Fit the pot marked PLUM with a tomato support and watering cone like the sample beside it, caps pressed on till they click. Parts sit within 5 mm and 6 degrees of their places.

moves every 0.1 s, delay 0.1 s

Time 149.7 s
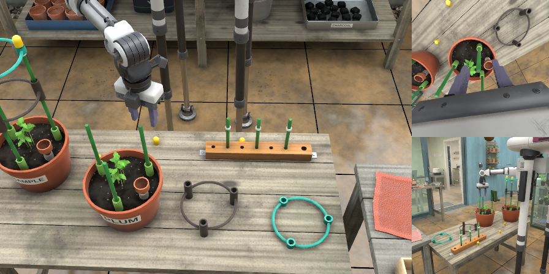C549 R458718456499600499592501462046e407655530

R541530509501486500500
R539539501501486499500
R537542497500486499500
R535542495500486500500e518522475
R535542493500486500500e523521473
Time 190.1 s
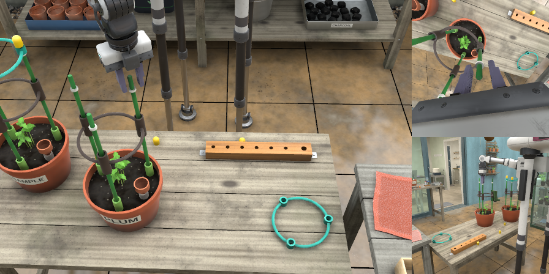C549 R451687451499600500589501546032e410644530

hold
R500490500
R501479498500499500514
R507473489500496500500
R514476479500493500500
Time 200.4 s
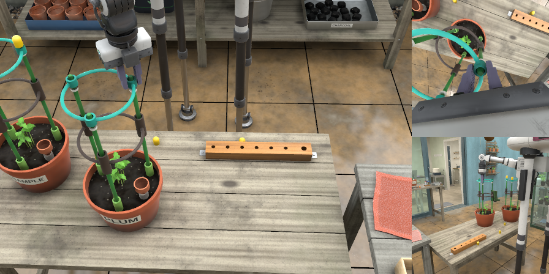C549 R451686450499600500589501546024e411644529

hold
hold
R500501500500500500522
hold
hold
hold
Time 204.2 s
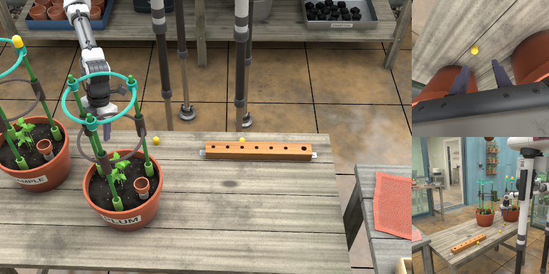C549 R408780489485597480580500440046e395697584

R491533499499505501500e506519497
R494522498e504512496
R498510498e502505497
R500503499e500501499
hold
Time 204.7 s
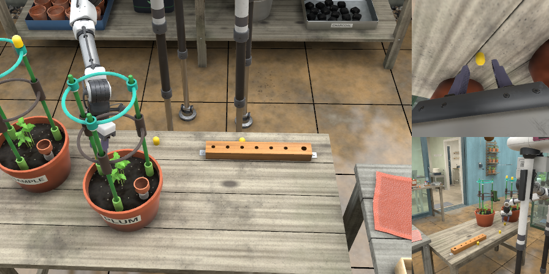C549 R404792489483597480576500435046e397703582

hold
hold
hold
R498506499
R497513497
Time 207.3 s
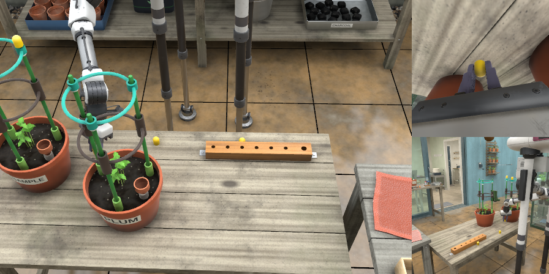C549 R403787486483596480576500435021e396700581

R503450498e492473504
R504448498e493473503
R504447498e494474503
R504447498e495474501
R504447497e495473502
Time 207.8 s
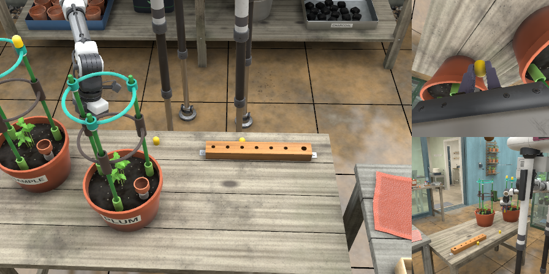C549 R404759485483596480576500435021e392686583

R504447497e496471500
R504448497e497471499
R505448496e498472497
R505448496
R504447495
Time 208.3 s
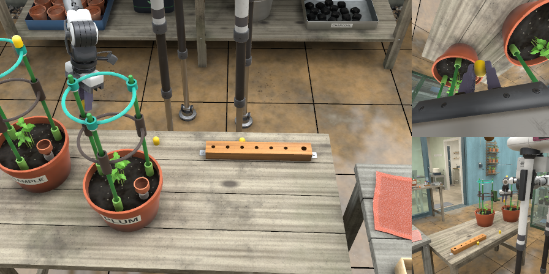C549 R407731484483596480576501435021e391671582

R504447494e501473493
R505448494e502471492
R505448493e503472490
R504448492e503475490
R505448491e504475488
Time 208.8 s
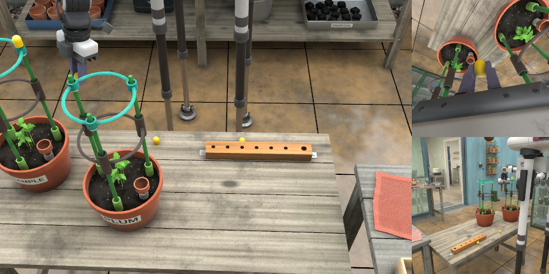C549 R409703481482597481576501435021e392656577

R505449489e506473485
R506452482e507474479
R507455474e509476471
R508463466e511479464
R508470459e514482458
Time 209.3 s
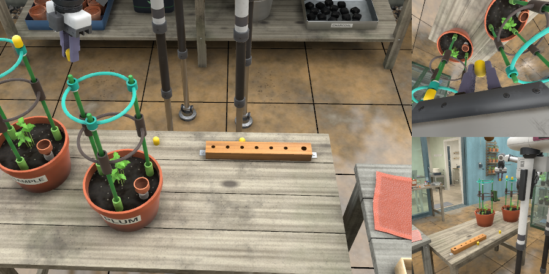C549 R412678469482597481576501434021e397643564

R508476457e515487458
R507482460499500500500e515491462
R505495472e510497474
R502506485e504502487
R500507494
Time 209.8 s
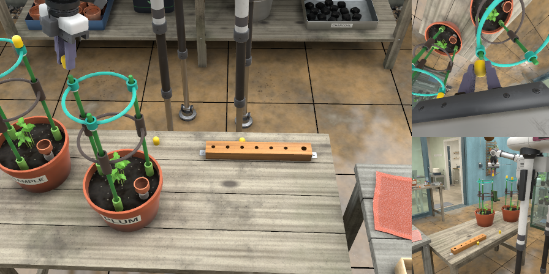C549 R415672452482597481576501435021e403640547

hold
hold
hold
R500501500
hold
R500501500
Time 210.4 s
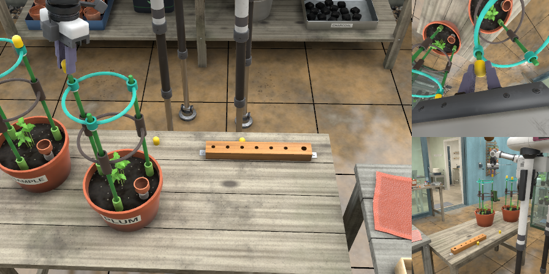C549 R415673451482596480576501435021e403640547

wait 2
R500506501
R500511501
R500514500
R500514500
R500513500
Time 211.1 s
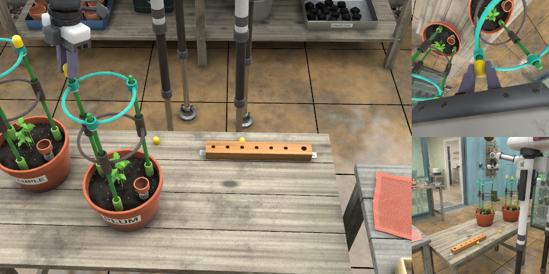C549 R415678452482596480576501435021e401643547

R499511500
R500510500
R500509500
R500512499e499502501
R500514499
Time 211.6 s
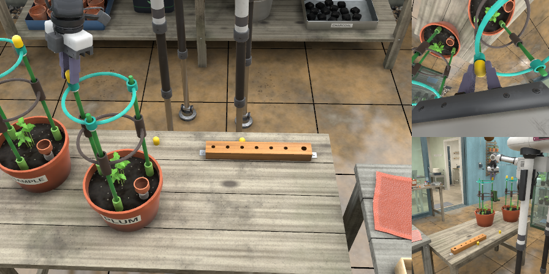C549 R415681452482596479576500435021e401644548

hold
R499514499
hold
hold
R499510499
R499506499
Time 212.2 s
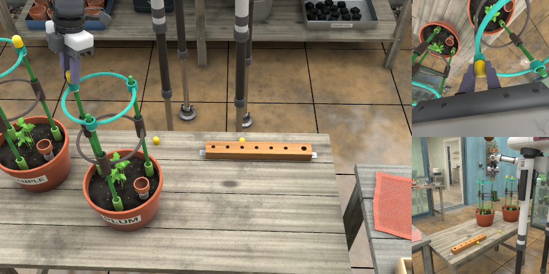C549 R415681452482596479576500435021e401644548

R499503499
R499501499501500499523
R500500499
hold
hold
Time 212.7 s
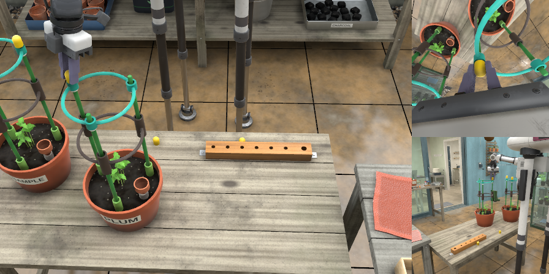C549 R415681452482596480576500435021e401644548

hold
hold
hold
hold
hold
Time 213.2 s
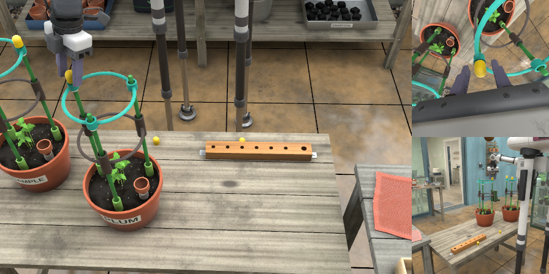C549 R415681452483596480576500435044e401644548

hold
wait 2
R502489503
R505480507
R512480519e500487512
R518487531e497488522
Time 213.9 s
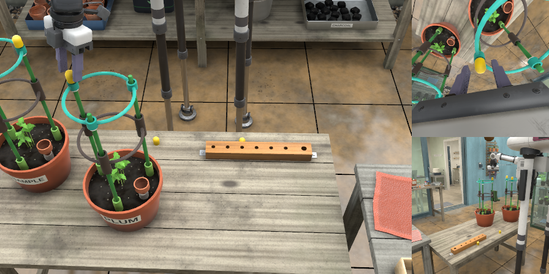C549 R417676454483596480576500434044e401641550

R522501540e493496528
R523516544e490505532
R522530542
R521538537
R517545529
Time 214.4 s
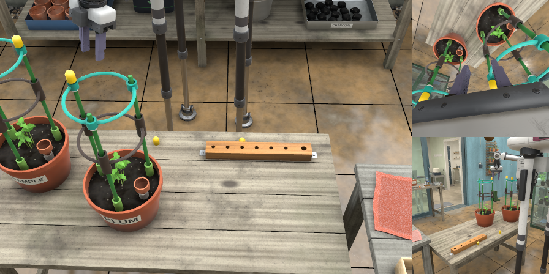C549 R428682475482596480576500435044e396644566

R513551522e493520513
R511554516e494521509
R511554514e495523505
R510555513e496524503
R510555514
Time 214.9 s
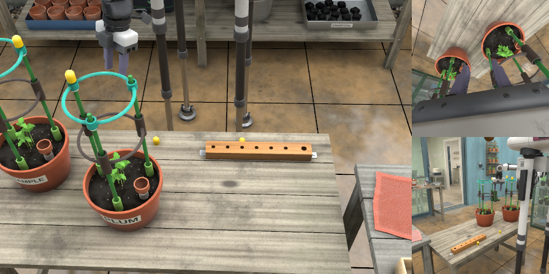C549 R435710485483596480576500435044e393656571

R510554514
R510553514e498526501
R511553515e499523500
R511553516
R512553516500500500500
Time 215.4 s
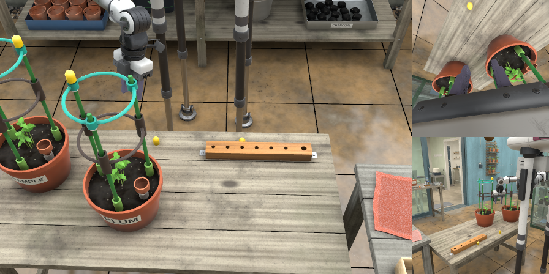C549 R441738493484597480576499435044e391670572

R512553516
R512553517e502529500
R512553518e503530501
R512552518e504531502
R511551517e506530501
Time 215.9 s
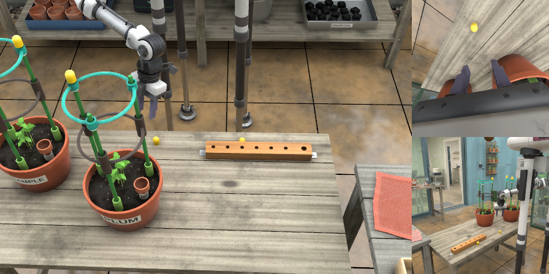C549 R448767502484597480576499435044e393687572

R510550515
R508547512
R503537505
R499525500
R499512499
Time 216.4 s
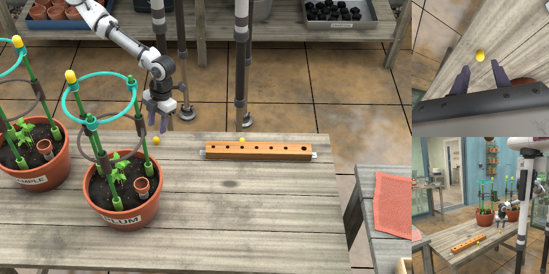C549 R452790508484597480576499435044e396701573

hold
R499500500
hold
hold
hold
R499506499
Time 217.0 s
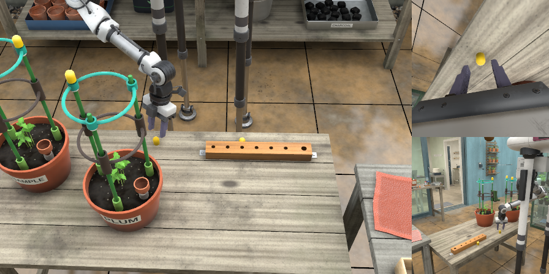C549 R451792507484597480576498435044e396701573

R498513497e502504495
R497519496
R497521496
R497518496
R498513497
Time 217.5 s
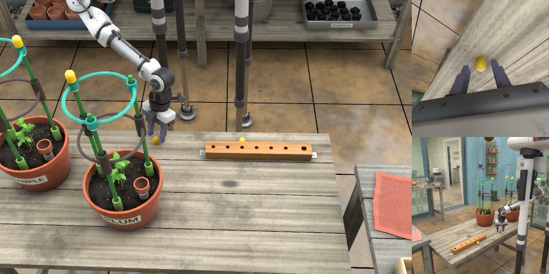C549 R450800506484597480576499435044e398705571

R499507499
hold
hold
R500500500500500500466
hold
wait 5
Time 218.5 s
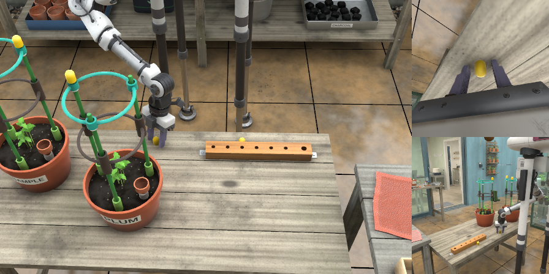C549 R450803505484597480576499435044e399706571

hold
hold
hold
hold
hold
R500490500
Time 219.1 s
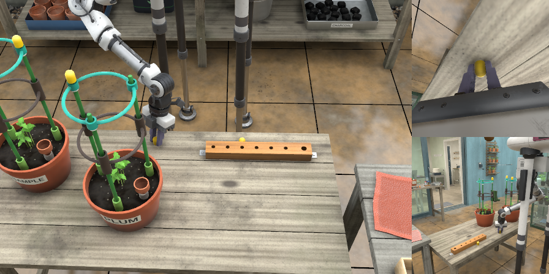C549 R450803505484597480576499435021e399706571

R500480500
R500472498e494484499
R501467496e494481495
R503460492e495480492
R505455487e495480490
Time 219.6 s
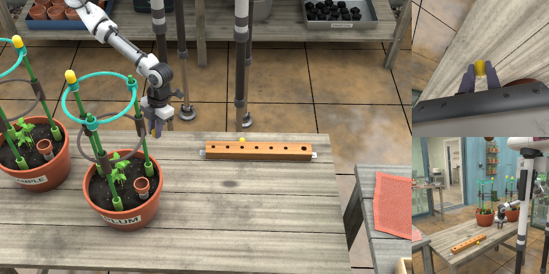C549 R450787503484597480576499435021e396698570

R507452484e496480486
R507451483e497479484
R507450482
R507450482
R507451482
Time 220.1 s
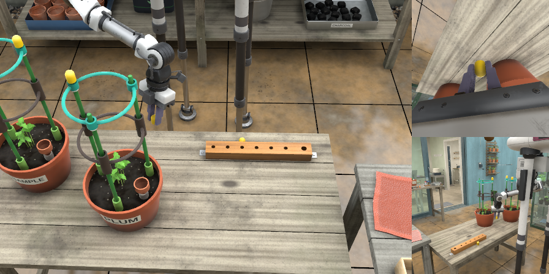C549 R454761495484597480576499435021e394687562

R507451482e501476480
R507450482
R507450482
R507451482
R507451482e505475480
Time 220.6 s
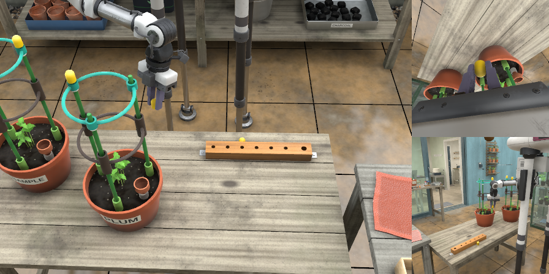C549 R457734485484597480576499435021e395675552

R506450482
R506450481
R505451482e508475483
R503451482e510472484
R502450482e510470487
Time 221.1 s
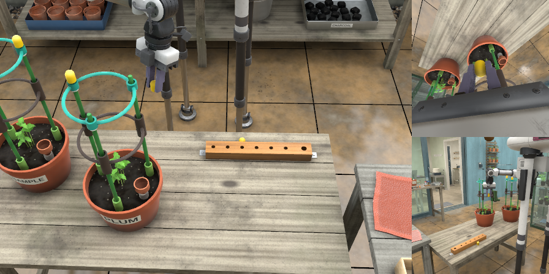C549 R460708475483597480576500435021e399661543

R500450482e512459492
R499450481e512458495
R496451479e513469492
R492456474e513479489
R487461469
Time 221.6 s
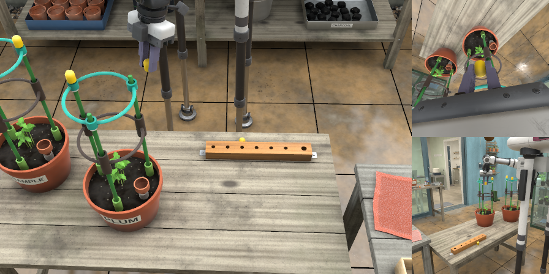C549 R458682464483597480575500434021e406643538

R483467467
R482474469
R487489477
R493503487
R497507495
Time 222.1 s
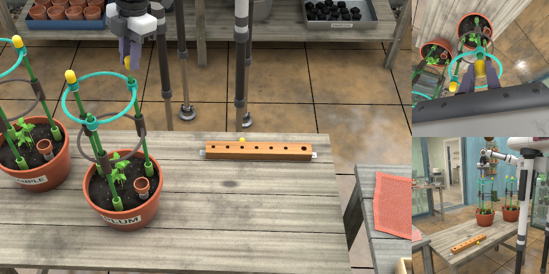C549 R451672450482596480575500434021e410641532

R499503499
hold
R500500500
R500501500
R500506500e499499501
R500511500
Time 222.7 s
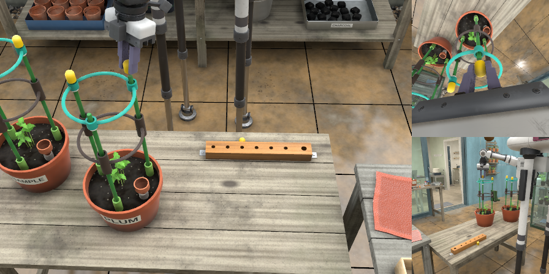C549 R451674450482596480575500434021e410641532

R500513500
R500514500
R500513500
R500512501
R500510500
